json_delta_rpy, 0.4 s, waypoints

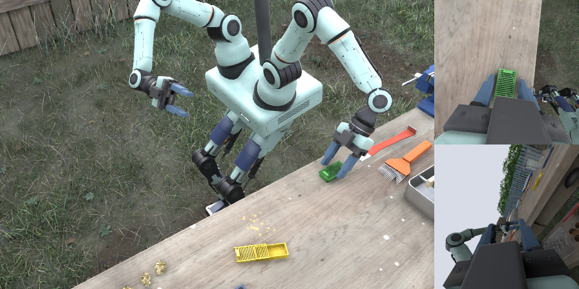R 324 197 128, -16 98 14, 45 20 -87, 52. L 65 572 30, 57 1 -82, 1 -100 0, 52. Camera 838 1157 967, -40 -61 -68, -83 55 -1

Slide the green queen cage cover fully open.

{"right": {"position": {"x": -0.1, "y": 0.0, "z": 0.0}, "rotation": {"roll": -0.4, "pitch": 0.0, "yaw": 0.0}}, "left": {"position": {"x": 0.7, "y": 0.0, "z": -9.1}, "rotation": {"roll": 0.1, "pitch": 0.0, "yaw": 0.0}}}
